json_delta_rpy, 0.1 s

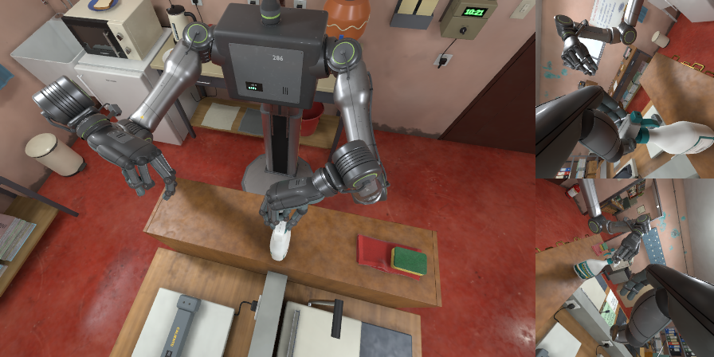R 698 -132 350, 51 19 -84, -9 98 17, 60, tips 18 17 148, 29 94 150, 7 95 149, -12 48 78, -26 47 70. L 678 167 255, 50 -10 -86, 0 99 -12, 18, tips 18 -31 148, 29 -66 149, 8 -68 149, -11 -49 69, -25 -48 62. Camera 870 215 860, -45 -16 -88, -24 97 -5

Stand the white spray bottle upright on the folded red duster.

{"left": {"grip": 0.03}}
